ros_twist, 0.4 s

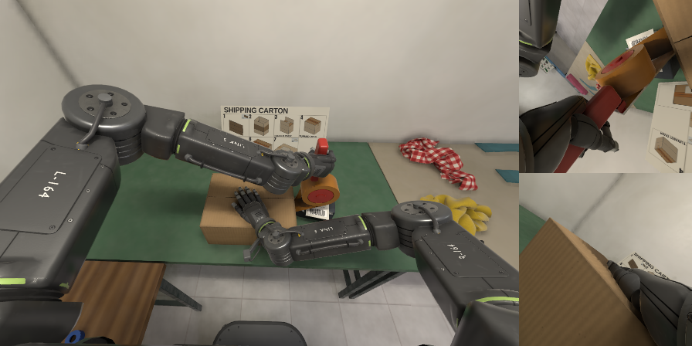R 454 47 866, 41 24 -88, 78 41 48, 25, tips 46 87 63, 23 120 82, 4 129 86, -15 122 81, -33 103 72. L 534 -153 1069, 96 -21 -19, 27 88 39, 0, tips 11 -23 107, 17 -31 89, 4 -26 70, -9 -29 69, -16 -23 66. Base. Camera 130 0 1448, 66 1 -75, 2 -100 0

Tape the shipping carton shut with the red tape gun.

right_twist: {linear: {x: 0.000, y: 0.000, z: 0.000}, angular: {x: 0.00, y: 0.00, z: 0.00}}
right_gripper: {position: 0.025}
right_thumb: {thumb_x: 0.003, thumb_y: 0.001, thumb_z: -0.002}
right_index: {index_x: -0.001, index_y: 0.006, index_z: -0.008}
right_middle: {middle_x: 0.000, middle_y: 0.000, middle_z: 0.000}
right_ring: {ring_x: 0.000, ring_y: 0.000, ring_z: 0.000}
right_little: {little_x: 0.000, little_y: 0.000, little_z: 0.000}
left_twist: {linear: {x: 0.002, y: 0.009, z: 0.016}, angular: {x: -0.02, y: 0.00, z: 0.00}}
left_gripper: {position: 0.000}
left_thumb: {thumb_x: 0.003, thumb_y: -0.003, thumb_z: 0.000}
left_index: {index_x: 0.000, index_y: -0.003, index_z: 0.003}
left_middle: {middle_x: 0.000, middle_y: 0.000, middle_z: 0.000}
left_ring: {ring_x: 0.000, ring_y: 0.000, ring_z: 0.000}
left_little: {little_x: 0.000, little_y: 0.000, little_z: 0.000}
cmd_vel: {linear: {x: 0.000, y: 0.000}, angular: {z: 0.000}}
